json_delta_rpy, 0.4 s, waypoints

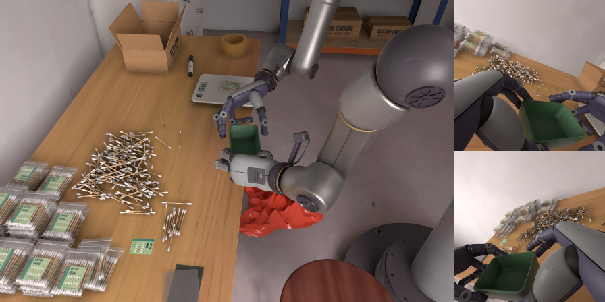R 604 -143 98, -7 86 -50, 100 8 0, 91, tips 17 -2 137, 27 106 138, 5 105 138, -11 31 88. L 597 -58 95, 8 -87 -49, -100 -10 1, 67, tips 17 -9 137, 26 -93 138, 6 -92 138, -11 -28 70. Camera 593 577 695, 6 -73 -68, -100 -6 -1

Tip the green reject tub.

{"right": {"position": {"x": 0.1, "y": 0.0, "z": 0.0}, "grip": 0.82, "thumb": {"thumb_x": 0.0, "thumb_y": 5.0, "thumb_z": 0.0}, "index": {"index_x": -0.5, "index_y": -3.5, "index_z": 0.0}, "middle": {"middle_x": 0.0, "middle_y": -4.5, "middle_z": 0.0}, "ring": {"ring_x": 0.0, "ring_y": -0.5, "ring_z": -0.4}}, "left": {"position": {"x": 0.3, "y": -0.7, "z": 1.0}, "rotation": {"roll": -0.1, "pitch": 0.0, "yaw": 0.0}, "grip": 0.49, "thumb": {"thumb_x": 0.0, "thumb_y": -19.0, "thumb_z": -1.0}, "index": {"index_x": 0.0, "index_y": 8.2, "index_z": -0.3}, "middle": {"middle_x": 0.0, "middle_y": 9.0, "middle_z": -1.1}, "ring": {"ring_x": 0.1, "ring_y": -0.1, "ring_z": 0.1}}}
